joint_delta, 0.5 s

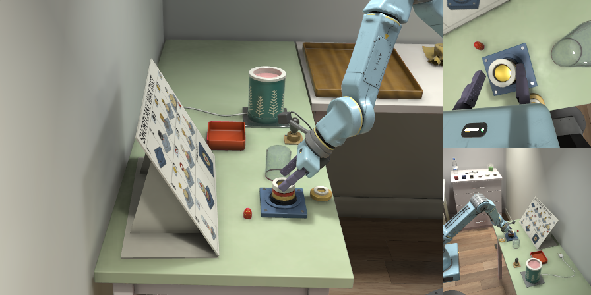R joints -2 45 30 110 81 -44 136, 629 180 69, 65 -7 -75, -11 -99 -1, 58. Torso joints 491. Camera 753 1462 782, 1 -89 -46, -100 -2 1

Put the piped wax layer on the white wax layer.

R537431525626484511549500
